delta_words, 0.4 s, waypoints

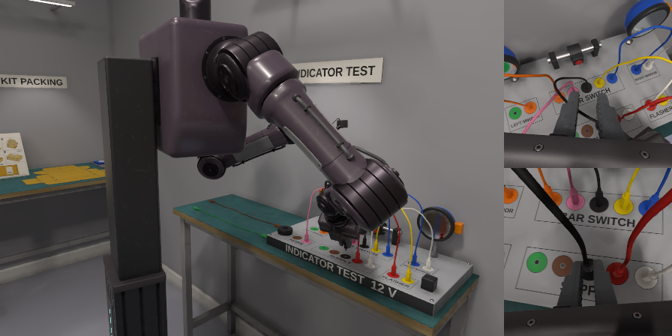R 285 430 983, 34 79 51, 82 1 -57, 12. L 292 248 1046, 59 79 19, 31 0 -95, 20. Base. Camera 1316, 0 21 98, 100 -1 0

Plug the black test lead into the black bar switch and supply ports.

R right 1 down 8 away 2 tipaway 0 close 12 L right 1 tipaway 0 B500500500
